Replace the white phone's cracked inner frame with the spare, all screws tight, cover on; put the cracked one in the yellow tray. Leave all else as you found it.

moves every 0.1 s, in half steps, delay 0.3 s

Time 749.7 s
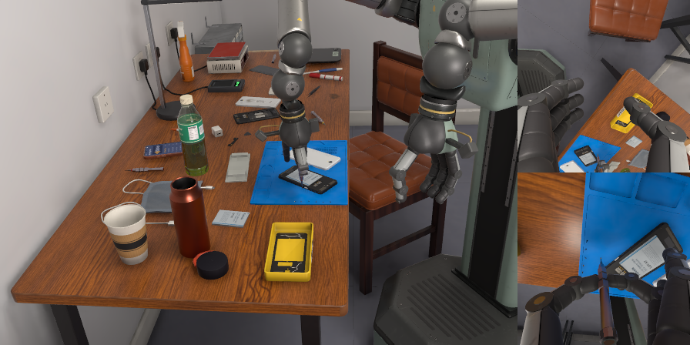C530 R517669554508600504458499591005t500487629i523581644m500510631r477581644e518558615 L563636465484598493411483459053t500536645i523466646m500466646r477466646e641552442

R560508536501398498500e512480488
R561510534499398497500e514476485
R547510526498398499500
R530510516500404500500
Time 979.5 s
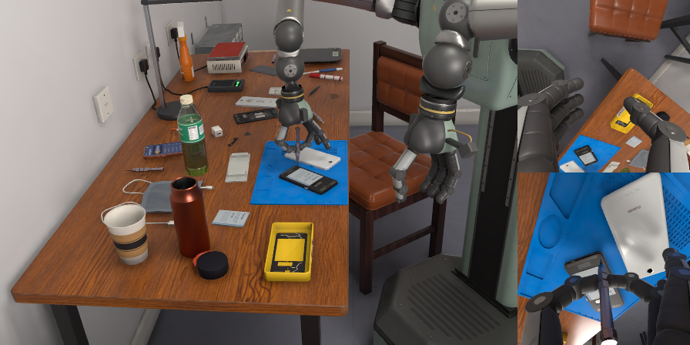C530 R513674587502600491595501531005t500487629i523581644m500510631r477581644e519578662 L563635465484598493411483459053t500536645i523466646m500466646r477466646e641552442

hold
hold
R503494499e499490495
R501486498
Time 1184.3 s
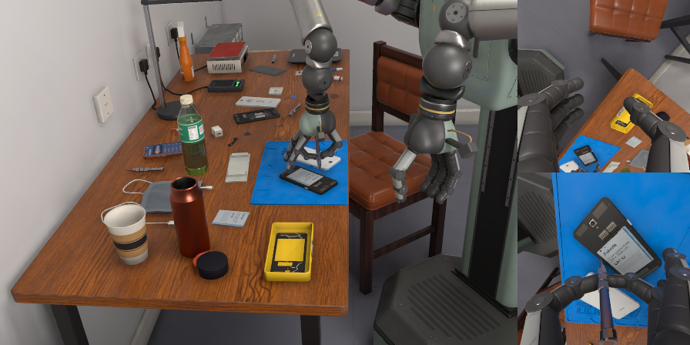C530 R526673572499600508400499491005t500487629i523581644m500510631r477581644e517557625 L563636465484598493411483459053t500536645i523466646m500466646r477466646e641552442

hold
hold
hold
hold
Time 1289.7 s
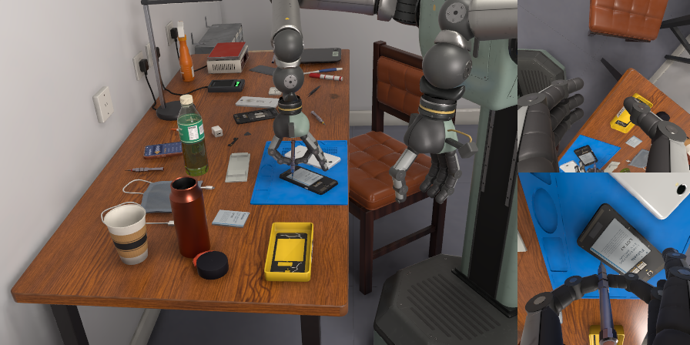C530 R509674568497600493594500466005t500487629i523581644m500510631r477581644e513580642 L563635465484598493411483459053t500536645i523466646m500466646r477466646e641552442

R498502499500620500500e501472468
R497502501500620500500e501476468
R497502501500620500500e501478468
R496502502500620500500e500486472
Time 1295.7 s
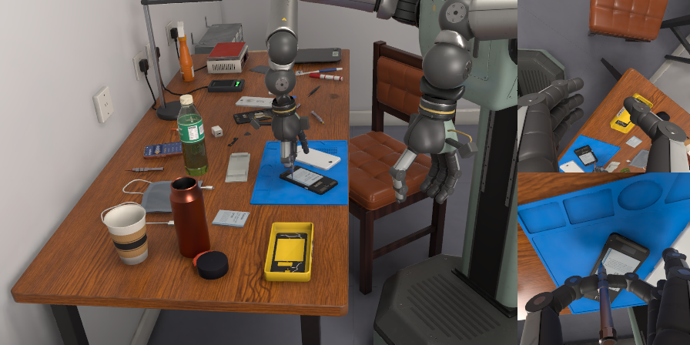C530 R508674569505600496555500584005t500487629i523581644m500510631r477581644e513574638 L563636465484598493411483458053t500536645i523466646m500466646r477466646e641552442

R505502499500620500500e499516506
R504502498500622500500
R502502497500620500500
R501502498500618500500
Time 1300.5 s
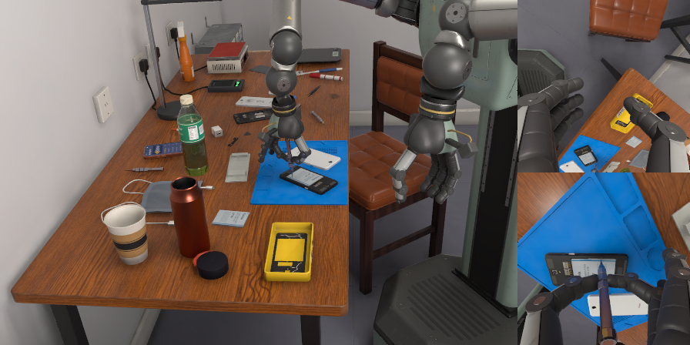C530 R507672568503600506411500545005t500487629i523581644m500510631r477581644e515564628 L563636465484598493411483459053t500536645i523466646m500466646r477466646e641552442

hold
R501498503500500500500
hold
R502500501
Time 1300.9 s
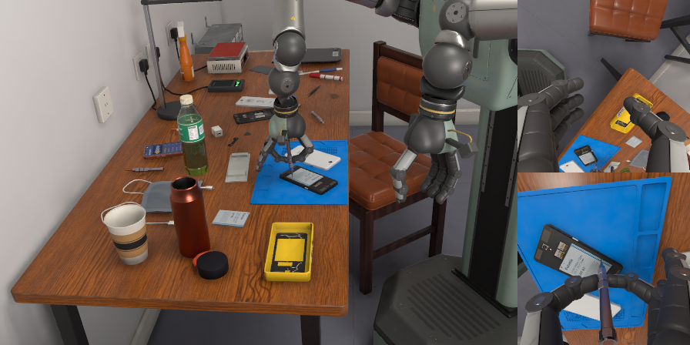C530 R507672568500600507401500513005t500487629i523581644m500510631r477581644e515562626 L563636465484598493411483459053t500536645i523466646m500466646r477466646e641552442

R502508501
R502514501497500501500
R501512503
R501504503500504500500
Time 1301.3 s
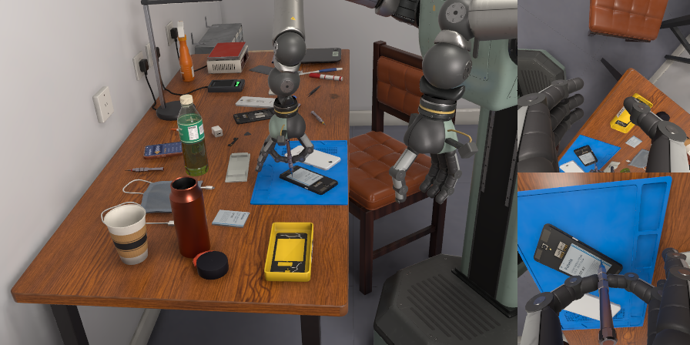C530 R507673568501600507401500513005t500487629i523581644m500510631r477581644e515562626 L563636465484598493411483459053t500536645i523466646m500466646r477466646e641552442

R501502505500544500500
R501502505500590500500
R503502507500614500500
R503502507500620500500
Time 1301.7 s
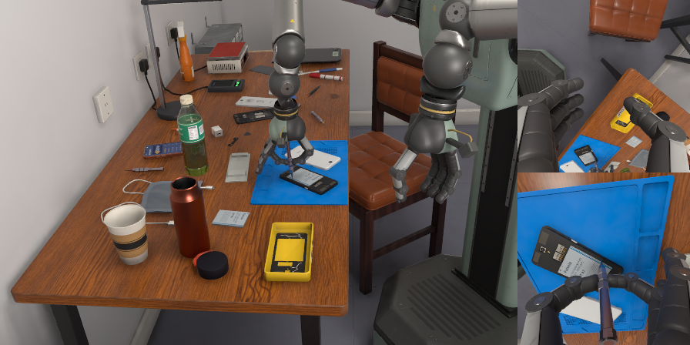C530 R507674568501600506403500526005t500487629i523581644m500510631r477581644e515564627 L563636464484598493411483459053t500536645i523466646m500466646r477466646e641552442

R505502508500620500500e496524523
R506502506500622500500
R507502504500620500500
R507502504501622498500
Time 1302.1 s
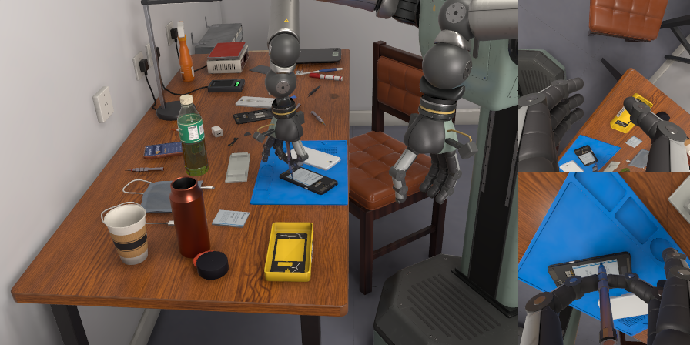C530 R507674569506600502467500594005t500487629i523581644m500510631r477581644e513570633 L563636465484598493411483459053t500536645i523466646m500466646r477466646e641552442

R505502503503620499500
R506502501502618501500e498520515
R507502500500620500500
R507502500500620500500
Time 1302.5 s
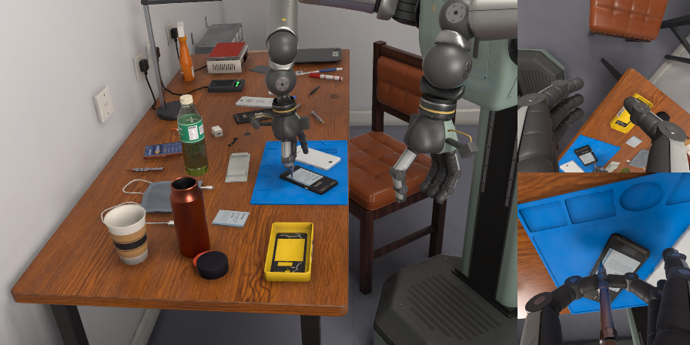C530 R508674569506600497543500590005t500487629i523581644m500510631r477581644e513575639 L563635465484598493411483459053t500536645i523466646m500466646r477466646e641552442

R505502499501620498500e498518503
R504502498501620498500
R504502498500620500500
R504502498500620500500e498502487
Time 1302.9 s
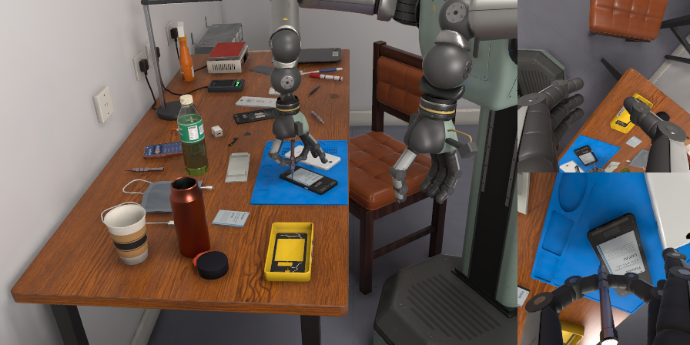C530 R509674568501600494597500523005t500487629i523581644m500510631r477581644e513579642 L563635465484598493411483459053t500536645i523466646m500466646r477466646e641552442

R501502498500620500500e499488478
R499502497500620500500e499478474
R498502499500620500500e501476468
R498502499500620500500e501478468
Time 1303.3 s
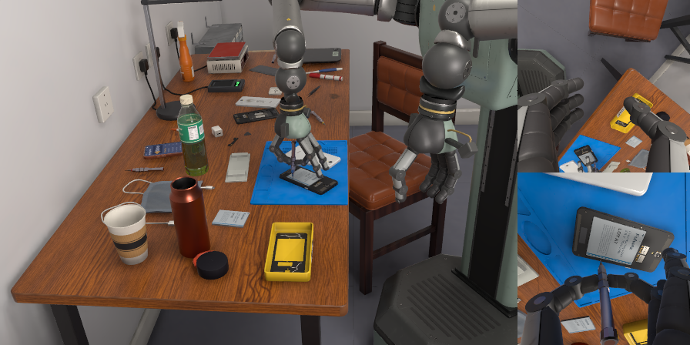C530 R509674567495600495572500431005t500487629i523581644m500510631r477581644e512579640 L563636465484598493411483459053t500536645i523466646m500466646r477466646e641552442

R497502501500620500500e500488469
R496502502500620500500e500488472
R498502503500620500500e500490477
R498502503500620500500e501490479
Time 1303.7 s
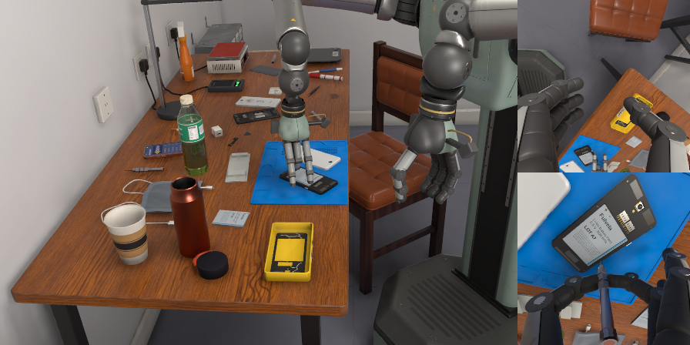C530 R508674567493600500502500400005t500487629i523581644m500510631r477581644e513574635 L563635465484598493411483459053t500536645i523466646m500466646r477466646e641552442

R498502503500620500500
R497502505500614500500e497514493
R500502504500576500500
R501502503500530500500
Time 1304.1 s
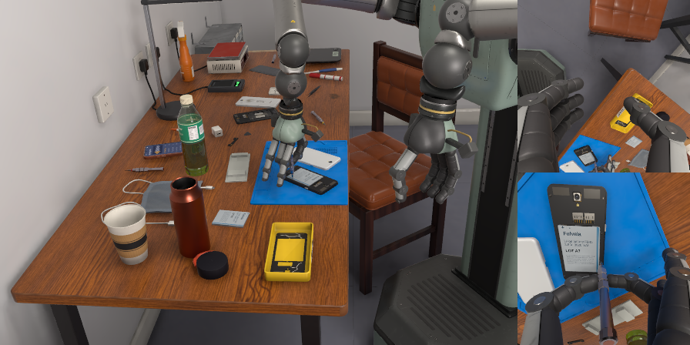C530 R507674567495600505424500435005t500487629i523581644m500510631r477581644e513573631 L563636464484598493411483459053t500536645i523466646m500466646r477466646e641552442

hold
hold
R501494503
R501486503500492500500
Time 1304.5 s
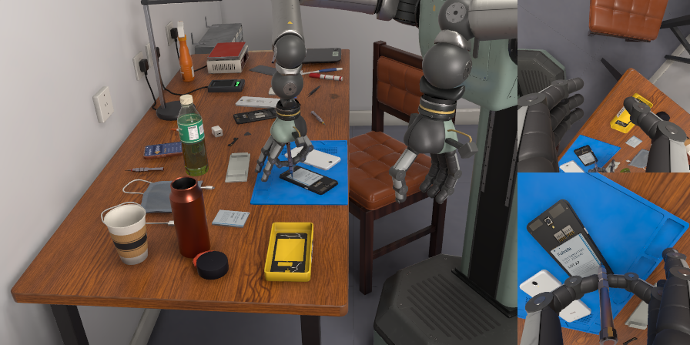C530 R507674568497600506406500465005t500487629i523581644m500510631r477581644e512574631 L563636465484598493411483459053t500536645i523466646m500466646r477466646e641552442

R502488501500450500500
R504494498500406500500e503482499
R504498498498386499500
R505498499498380499500e505482503
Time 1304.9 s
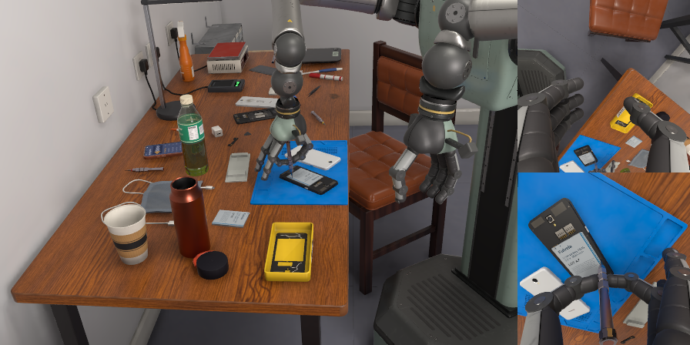C530 R507673568496600505418500443005t500487629i523581644m500510631r477581644e513573631 L563636465484598493411483459053t500536645i523466646m500466646r477466646e641552442

R504498500500382500500
R504498500500382500500e505482508
R505498503500382500500
R505498503498382499500e506486510
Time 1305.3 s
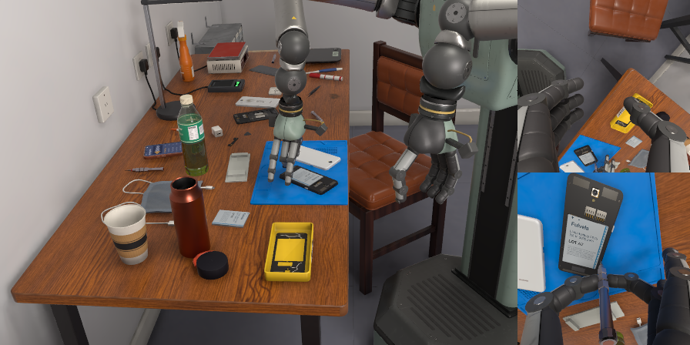C530 R507672567494600501493500400005t500487629i523581644m500510631r477581644e514569632 L563636465484598493411483458053t500536645i523466646m500466646r477466646e641552442

R505498503498384499500
R504498505500382500500e505484508
R504498505500380500500
R504498505500382500500e505484499
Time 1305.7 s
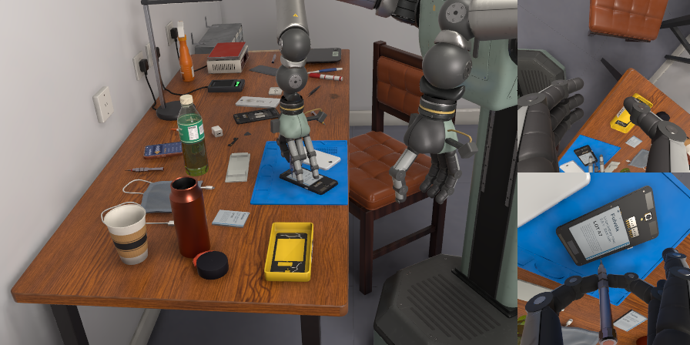C530 R508672567496600495573500432005t500487629i523581644m500510631r477581644e515565635 L563636465484598493411483459053t500536645i523466646m500466646r477466646e641552442

R501500505498382499500
R501498505498380499500e506480490
R500498504499382502500
R500498504499386502500e499500490
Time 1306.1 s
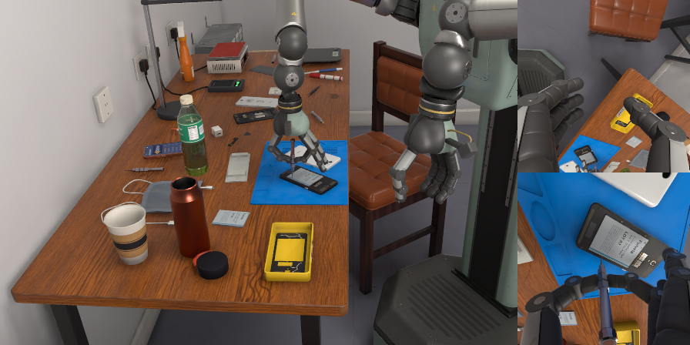C530 R509673568501600494599500514005t500487629i523581644m500510631r477581644e516562636 L563636465484598493411483459053t500536645i523466646m500466646r477466646e641552442

R500498504500388500500e493520496
R497500505500388500500e491526499
R497500505500384500500e491524495
R498498503500384500500e492522490
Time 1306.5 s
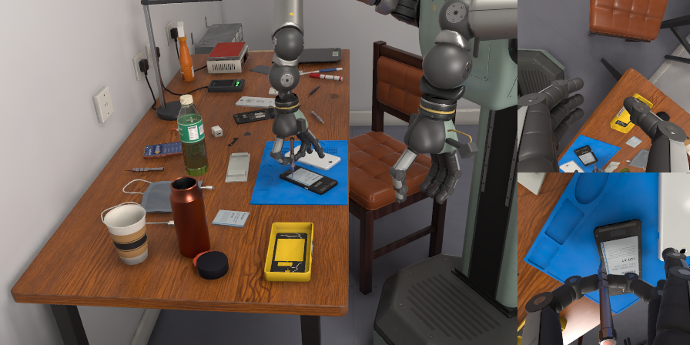C530 R509672568505600496563500578005t500487629i523581644m500510631r477581644e516561634 L563636465484598493411483459053t500536645i523466646m500466646r477466646e641552442

R497498501500380500500e493516484
R497498501500380500500
R498498499500382500500e500498477
R498498499500384500500
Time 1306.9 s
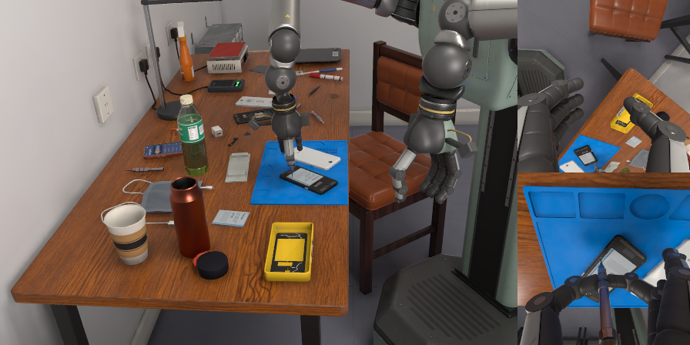C530 R508672569506600501480500598005t500487629i523581644m500510631r477581644e515565633 L563635465484598493411483459053t500536645i523466646m500466646r477466646e641552442

R498500499500382500500
R498498499498384499500
R501498498498422499500
R502498501500468500500
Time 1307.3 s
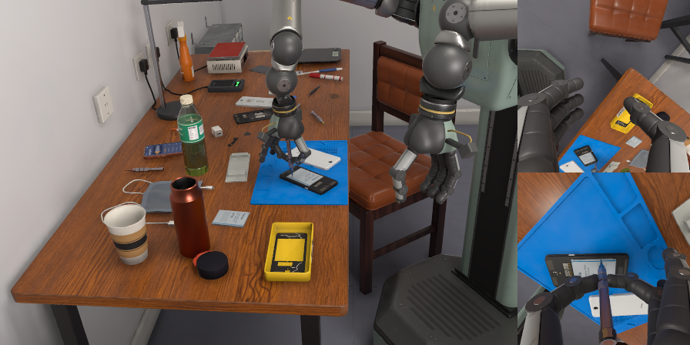C530 R507672568502600506407500537005t500487629i523581644m500510631r477581644e515563628 L563636465484598493411483459053t500536645i523466646m500466646r477466646e641552442

hold
hold
R502508501
R502516501
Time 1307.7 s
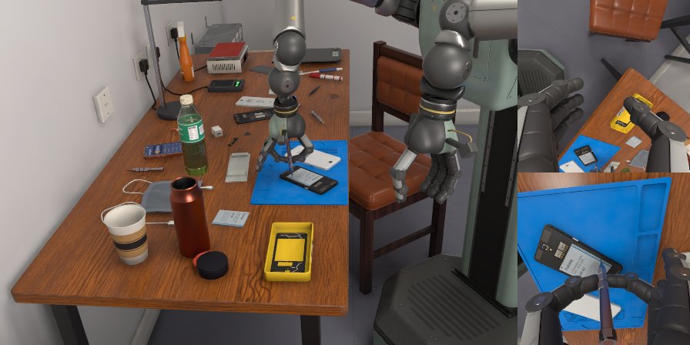C530 R507672568501600506401500513005t500487629i523581644m500510631r477581644e516561626 L563636465484598493411483459053t500536645i523466646m500466646r477466646e641552442

hold
R501502503500508500500
R501502505500548500500
R501502505500594500500
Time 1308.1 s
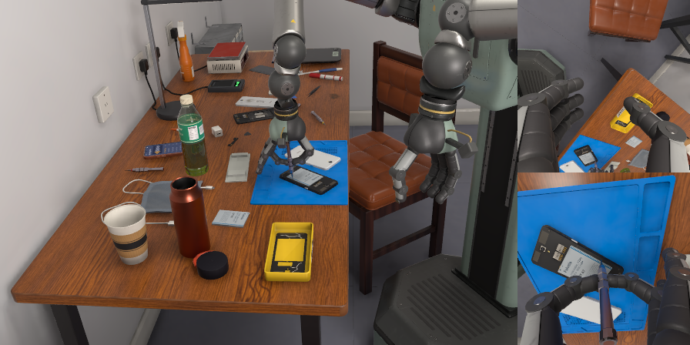C530 R507674568501600506401500513005t500487629i523581644m500510631r477581644e515562626 L563635465484598493411483459053t500536645i523466646m500466646r477466646e641552442

R503502507500616500500
R503502507500620500500
R505502508500620500500e495524525
R506502506500622500500
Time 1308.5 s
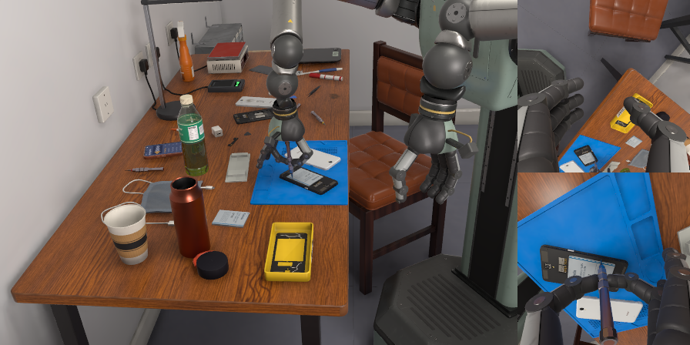C530 R507674568504600505423500564005t500487629i523581644m500510631r477581644e514566629 L563636464484598493411483459053t500536645i523466646m500466646r477466646e641552442

R507502504502622501500
R505502503502620501500
R506502501500620500500
R506502501500620500500e498522522
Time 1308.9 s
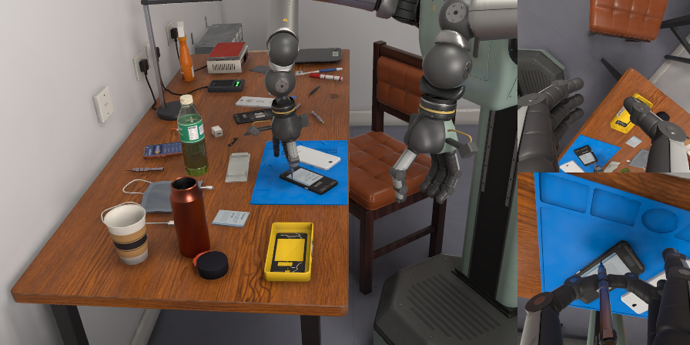C530 R508674569506600500502500600005t500487629i523581644m500510631r477581644e513571636 L563636465484598493411483459053t500536645i523466646m500466646r477466646e641552442

R506502501500622500500
R505502499500622500500
R505502499500620500500e498520503
R504502498501618498500
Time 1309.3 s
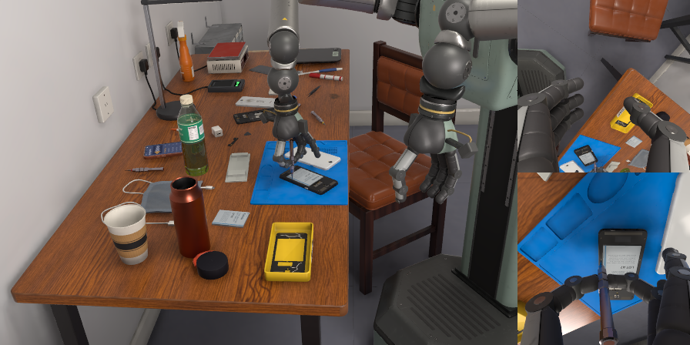C530 R509674569503600494586501552005t500487629i523581644m500510631r477581644e513576641 L563636465484598493411483459053t500536645i523466646m500466646r477466646e641552442

R504502498501620498500
R501502498500622500500e497508489
R501502498500622500500e499490483
R501502498500620500500e500476472
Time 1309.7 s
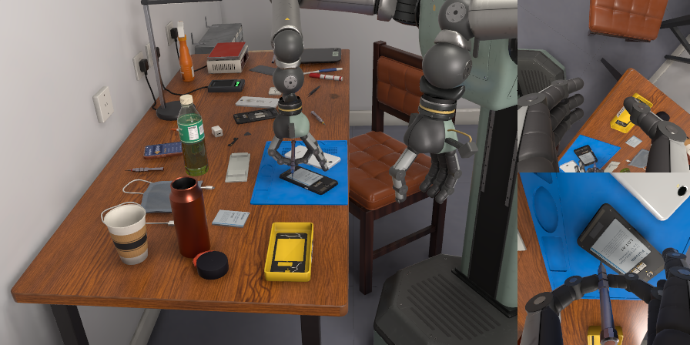C530 R509674568498600494597500478005t500487629i523581644m500510631r477581644e513580642 L563635465484598493411483459053t500536645i523466646m500466646r477466646e641552442

R498502499500620500500e499484474
R498502499500620500500e501478468
R497502501500620500500
R496502502500620500500e500488472
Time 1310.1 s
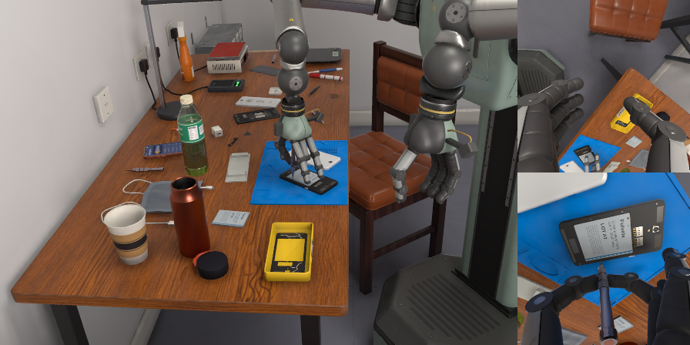C530 R508674567494600497543500410005t500487629i523581644m500510631r477581644e512576637 L563636465484598493411483459053t500536645i523466646m500466646r477466646e641552442

R496502502500622500500e500490477
R496502502500620500500e500496481
R498502503500620500500e500496484
R499502506500612500500
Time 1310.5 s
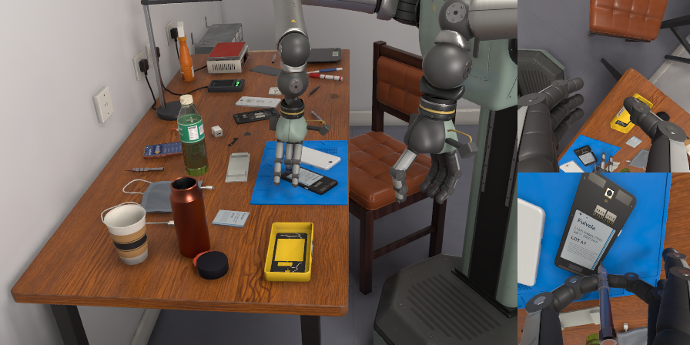C530 R507674567494600503447500415005t500487629i523581644m500510631r477581644e513573632 L563636465484598493411483459053t500536645i523466646m500466646r477466646e641552442

R500502504500572500500
hold
hold
hold
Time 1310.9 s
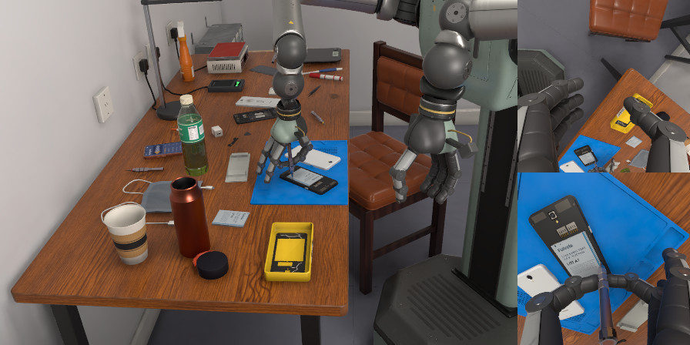C530 R507674568498600506407500463005t500487629i523581644m500510631r477581644e512574630 L563636465484598493411483459053t500536645i523466646m500466646r477466646e641552442

R501494503e501492498
R501486503500494500500e503486499
R500486500500452500500e503484499
R503494499500406500500e503482502
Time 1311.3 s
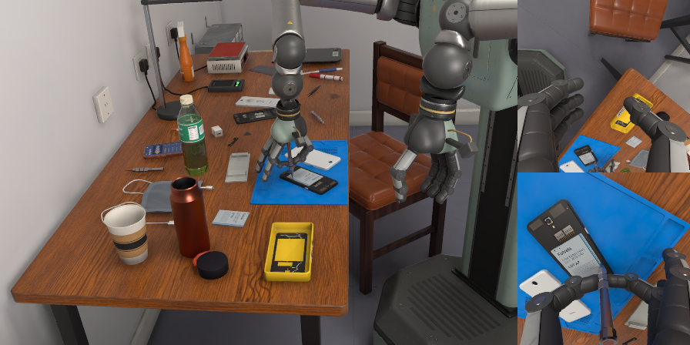C530 R507674568498600506407500464005t500487629i523581644m500510631r477581644e512573630 L563635464484598493411483459053t500536645i523466646m500466646r477466646e641552442

R505498499498386499500
R505498499498382499500e505482503
R504498500500380500500
R504498500499382502500
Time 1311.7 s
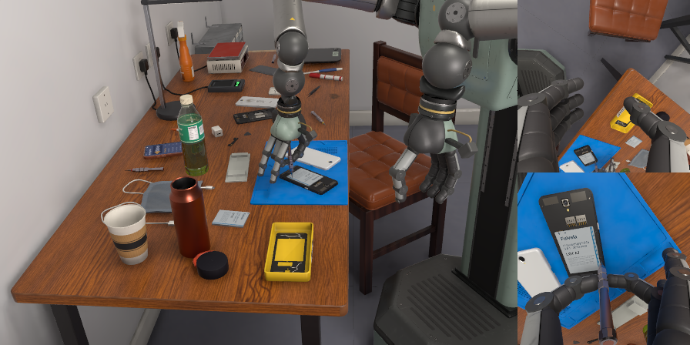C530 R507673567495600503451500413005t500487629i523581644m500510631r477581644e513570631 L563636465484598493411483459053t500536645i523466646m500466646r477466646e641552442

R506500501498382499500e506486510
R505498503500382500500
R504498505500380500500
R504498505500380500500e505484508
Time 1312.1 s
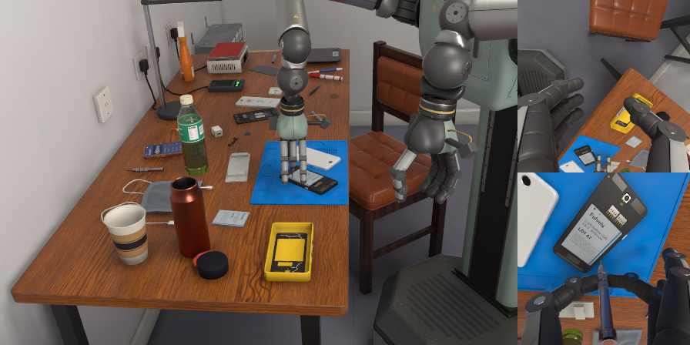C530 R508673567494600498526500403005t500487629i523581644m500510631r477581644e515566633 L563636465484598493411483458053t500536645i523466646m500466646r477466646e641552442

R502498504498384499500
R502498504500382500500e505482499
R501500505500382500500
R501498505500380500500e507480488
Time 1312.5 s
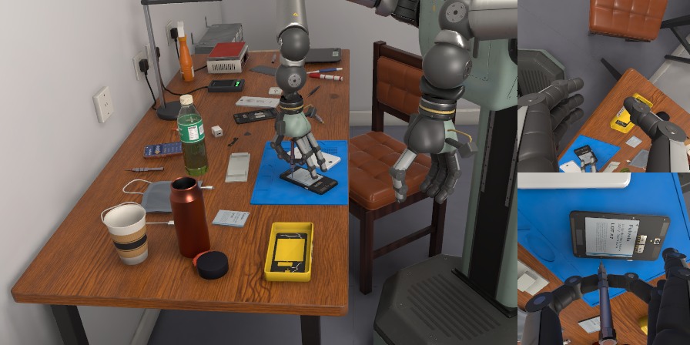C530 R509672567497600494591500460005t500487629i523581644m500510631r477581644e516562635 L563635465484598493411483459053t500536645i523466646m500466646r477466646e641552442

R501498505498382499500e501496494
R500498504498386499500e493516503
R499500506500384500500e492520498
R500500504499382502500e494514490
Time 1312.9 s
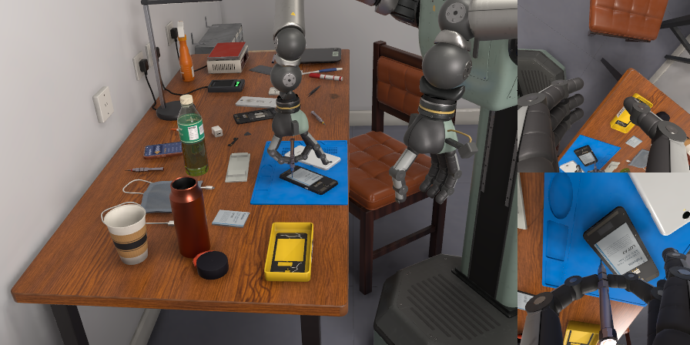C530 R509672568504600495584500554005t500487629i523581644m500510631r477581644e517559634 L563635464484598493411483459053t500536645i523466646m500466646r477466646e641552442

R497498501499382502500e493516489
R496498502500380500500e491522488
R498498503500382500500
R497498501500380500500e497510482
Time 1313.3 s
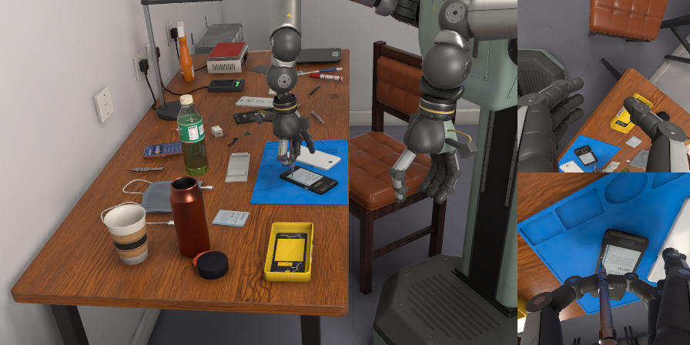C530 R508672569506600499512500599005t500487629i523581644m500510631r477581644e515563634 L563635465484598493411483459053t500536645i523466646m500466646r477466646e641552442

R498498499500382500500
R498500499500380500500
R497496498500380500500
R501498498500388500500
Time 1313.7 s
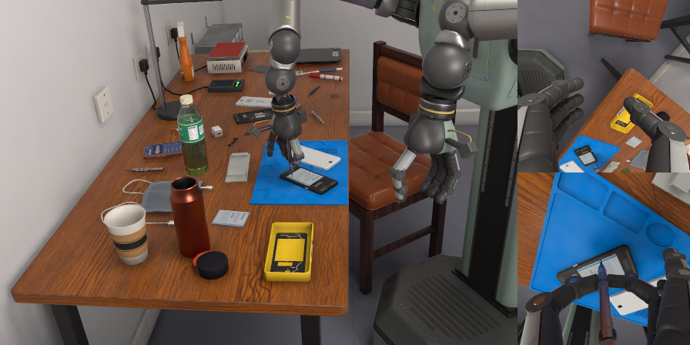C530 R507673569504600505430500571005t500487629i523581644m500510631r477581644e515565630 L563636465484598493411483458053t500536645i523466646m500466646r477466646e641552442

R500498500500426500500
hold
R501500503498496499500
hold
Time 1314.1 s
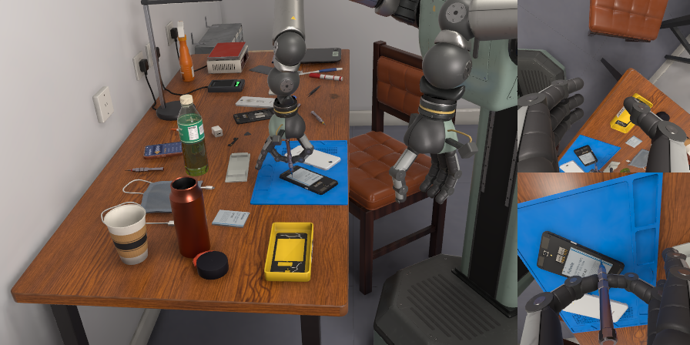C530 R507672568500600507401500513005t500487629i523581644m500510631r477581644e516560626 L563636464484598493411483459053t500536645i523466646m500466646r477466646e641552442

hold
R502506501
R502514501
R502512501
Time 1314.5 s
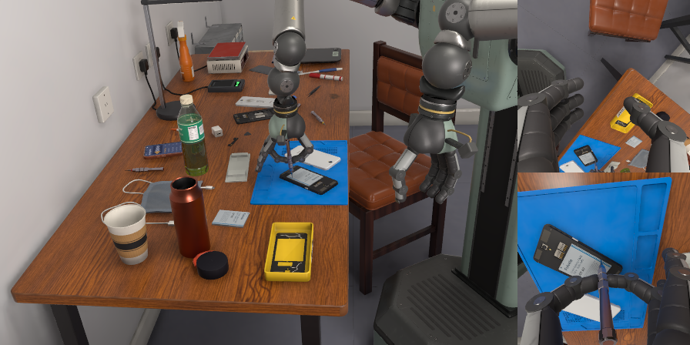C530 R507673568501600506401500513005t500487629i523581644m500510631r477581644e516560626 L563636465484598493411483459053t500536645i523466646m500466646r477466646e641552442

R502504504500506500500
R502502504500546500500
R501502505500588500500e493520512
R503502507500606500500
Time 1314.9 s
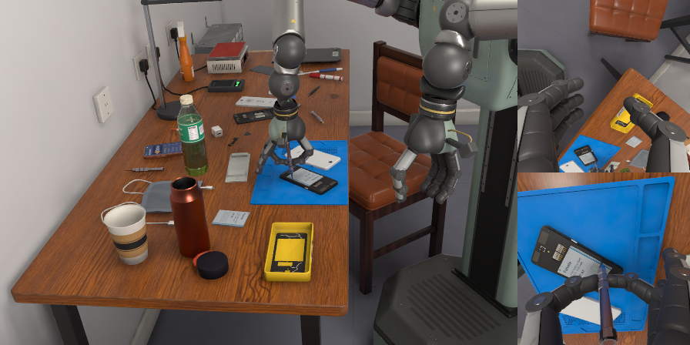C530 R507674568501600506401500514005t500487629i523581644m500510631r477581644e516561626 L563635465484598493411483459053t500536645i523466646m500466646r477466646e641552442

R503502507500610500500
R505502508500612500500
R506504506500614500500
R507504504500612500500e496524523
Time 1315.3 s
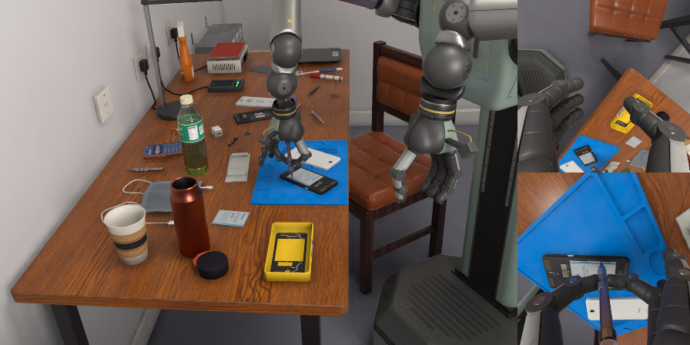C530 R507674569505600504435500576005t500487629i523581644m500510631r477581644e514566630 L563636464484598493411483459053t500536645i523466646m500466646r477466646e641552442

R505502503500612500500e498520520
R506502501501612498500
R506504501501612498500
R506504501500612500500
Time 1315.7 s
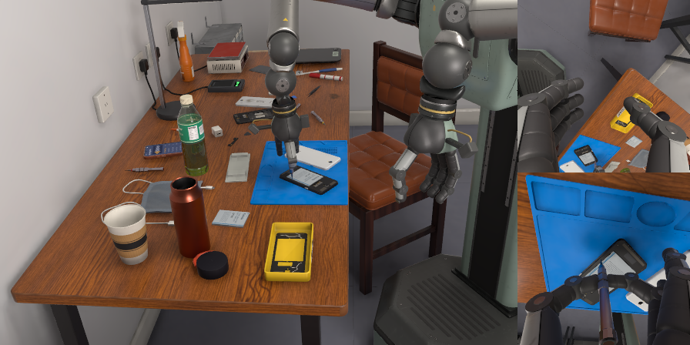C530 R508674569506600499512501599005t500487629i523581644m500510631r477581644e513571636 L563636465484598493411483459053t500536645i523466646m500466646r477466646e641552442

R506502501500614500500e498522515
R505502499500612500500
R505504499500604500500
R504502500500564500500
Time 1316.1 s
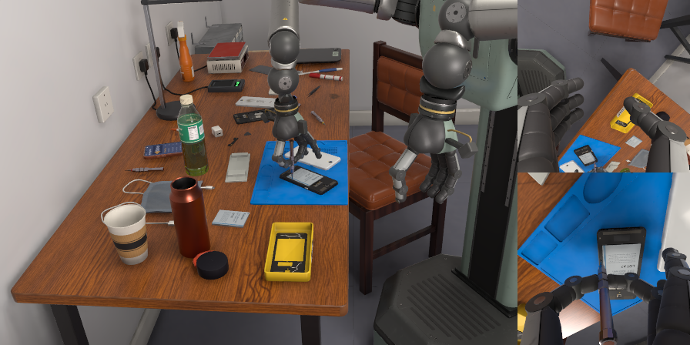C530 R509674569502600494587501549005t500487629i523581644m500510631r477581644e513576641 L563635465484598493411483459053t500536645i523466646m500466646r477466646e641552442

R502502501501526498500
hold
hold
R503494499e500492496
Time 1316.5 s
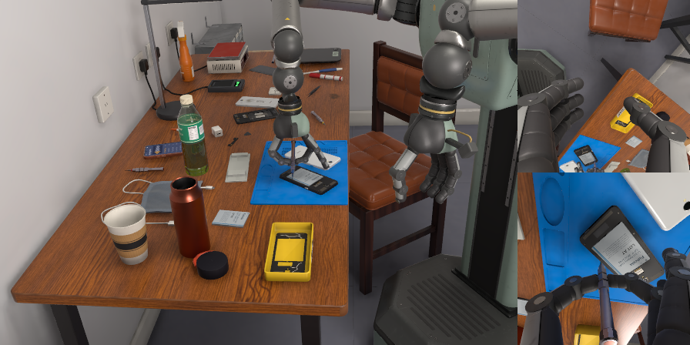C530 R509674568500600494599500512005t500487629i523581644m500510631r477581644e513578642 L563636465484598493411483459053t500536645i523466646m500466646r477466646e641552442

R501486498e501486494
R501486498
hold
hold
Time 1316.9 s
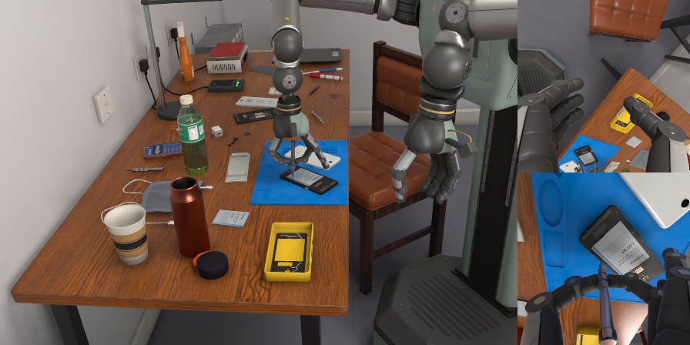C530 R509673568501600494599500512005t500487629i523581644m500510631r477581644e513577641 L563636465484598493411483459053t500536645i523466646m500466646r477466646e641552442

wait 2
R501500503500492500500
R501500503500454500500
R500498504500412500500
R500498504497394501500
